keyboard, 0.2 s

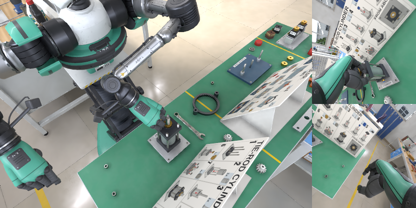R -329 522 165, -1 100 1, 71 2 -70, 21, tips 15 22 124, 15 72 125, 6 43 74, -10 40 67, -22 39 60. L -44 581 350, 26 93 27, -73 1 68, 3, tips 15 -35 124, 16 -62 125, 6 -44 74, -9 -40 66, -21 -39 59. Base. Camera 733, -6 80 60, 100 8 0

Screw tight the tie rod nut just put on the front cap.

L> e12 x3 thumb 1 -10 -3 index 2 10 -4 middle 0 -1 -2 ring -1 0 -3 little 1 0 -3
